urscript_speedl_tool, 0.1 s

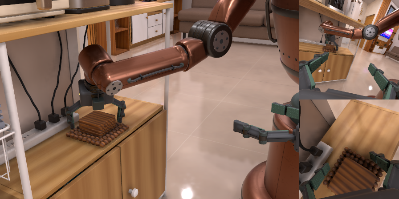R -175 450 916, -13 89 44, 96 0 28, 138. L 249 313 676, -61 7 79, 79 -3 62, 138. Camera 461, 0 37 93, 100 0 0

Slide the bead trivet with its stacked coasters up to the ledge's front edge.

speedl(in_tool([0.000, 0.000, 0.000, 0.00, 0.00, 0.00]), a=5) # right
rq_move(0) # right
speedl(in_tool([0.000, 0.000, 0.000, 0.00, 0.00, 0.00]), a=5) # left
rq_move(0) # left
